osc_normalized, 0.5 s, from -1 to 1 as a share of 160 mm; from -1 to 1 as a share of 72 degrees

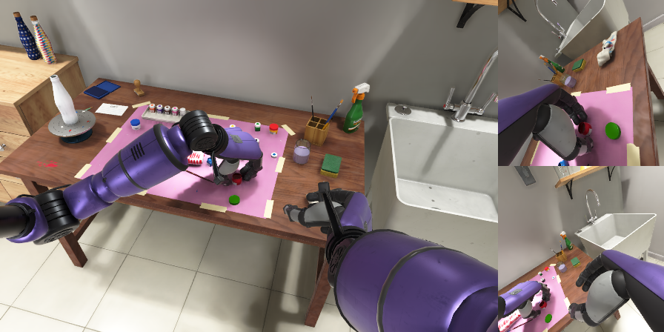R 822 207 957, -7 81 -58, 98 -4 -17, 51, tips 26 43 217, 37 121 219, 7 121 220, -22 121 213, -48 125 191. L 842 545 761, 1 26 -97, -100 5 0, 51, tips 26 -43 217, 41 -121 220, 11 -121 219, -17 -70 116, -38 -69 104. Camera 378 -158 1614, 43 58 -69, 82 -57 3

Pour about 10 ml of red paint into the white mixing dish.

[0.000, 0.000, 0.000, 0.000, 0.000, 0.000, 0.39, 0.000, 0.000, 0.000, 0.000, 0.000, 0.000, 0.000, 0.000, 0.000, 0.000, 0.000, 0.000, 0.000, 0.000, 0.000, 0.000, -0.002, 0.001, 0.000, 0.000, -0.003, 0.51, -0.002, -0.031, -0.001, 0.000, 0.033, 0.002, 0.000, 0.025, 0.000, 0.000, 0.000, 0.000, 0.000, 0.000, 0.000]
